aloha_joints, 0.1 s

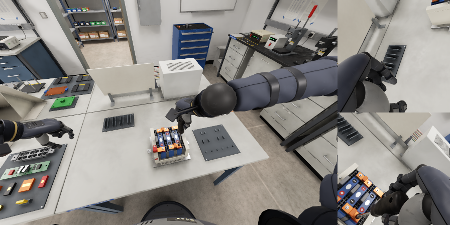R joints 112 41 -105 137 64 -70 84, 413 -73 305, 0 0 -100, 94 34 0, 25, tips 14 24 124, 24 64 126, 6 64 125, -10 43 56, -22 41 51. L joints 110 105 -112 122 97 -55 -21, 389 400 243, 0 0 -100, -82 57 0, 19, tips 15 -23 125, 16 -70 125, 6 -43 74, -10 -40 66, -21 -39 59. Torso joints 866. Base. Camera 129 -5 676, 67 -4 -74, -5 -100 0
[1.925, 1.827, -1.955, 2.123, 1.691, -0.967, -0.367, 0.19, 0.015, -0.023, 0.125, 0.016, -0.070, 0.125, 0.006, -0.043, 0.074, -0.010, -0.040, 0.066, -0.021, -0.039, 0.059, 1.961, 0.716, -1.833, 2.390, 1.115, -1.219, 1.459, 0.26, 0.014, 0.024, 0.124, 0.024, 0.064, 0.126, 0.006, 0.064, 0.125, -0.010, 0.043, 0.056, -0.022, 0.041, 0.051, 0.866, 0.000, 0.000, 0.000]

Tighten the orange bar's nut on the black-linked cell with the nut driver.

[1.927, 1.827, -1.952, 2.121, 1.695, -0.971, -0.369, 0.19, 0.016, -0.023, 0.125, 0.015, -0.070, 0.125, 0.006, -0.044, 0.074, -0.010, -0.040, 0.066, -0.021, -0.039, 0.059, 1.976, 0.519, -1.817, 2.347, 1.190, -1.536, 1.965, 0.11, 0.018, 0.044, 0.119, 0.022, 0.053, 0.122, 0.005, 0.057, 0.123, -0.011, 0.042, 0.057, -0.021, 0.041, 0.051, 0.864, 0.000, 0.000, 0.000]
